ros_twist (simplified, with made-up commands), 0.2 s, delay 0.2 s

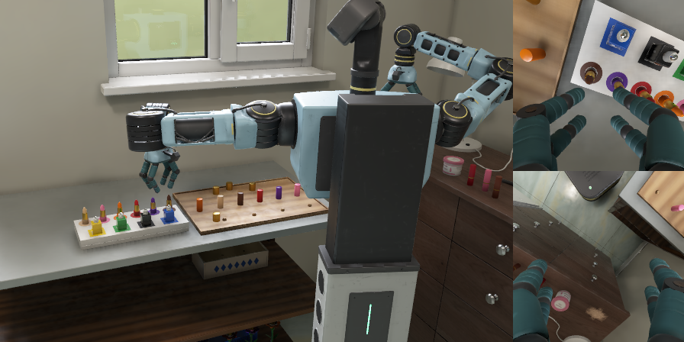R 421 -239 1122, 0 0 -100, 57 82 0, 112, tips 19 -66 131, 19 66 131, -19 66 131, -19 -66 131. L 372 504 893, 0 0 -100, -63 78 0, 31, tips 19 24 131, 19 -23 131, -19 -23 131, -19 23 131. Base. Camera -1201 407 1552, 92 -12 -36, -11 -99 3

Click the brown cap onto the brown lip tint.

right_twist: {linear: {x: 0.000, y: 0.000, z: 0.000}, angular: {x: 0.00, y: 0.00, z: 0.00}}
right_gripper: {position: 0.112}
right_thumb: {thumb_x: 0.000, thumb_y: 0.000, thumb_z: 0.000}
right_index: {index_x: 0.000, index_y: 0.000, index_z: 0.000}
right_middle: {middle_x: 0.000, middle_y: 0.000, middle_z: 0.000}
right_ring: {ring_x: 0.000, ring_y: 0.000, ring_z: 0.000}
left_twist: {linear: {x: 0.076, y: -0.221, z: 0.000}, angular: {x: -0.01, y: 0.02, z: 0.05}}
left_gripper: {position: 0.032}
left_thumb: {thumb_x: 0.000, thumb_y: 0.000, thumb_z: 0.000}
left_index: {index_x: 0.000, index_y: 0.000, index_z: 0.000}
left_middle: {middle_x: 0.000, middle_y: 0.000, middle_z: 0.000}
left_ring: {ring_x: 0.000, ring_y: 0.000, ring_z: 0.000}
cmd_vel: {linear: {x: 0.000, y: 0.000}, angular: {z: 0.00}}
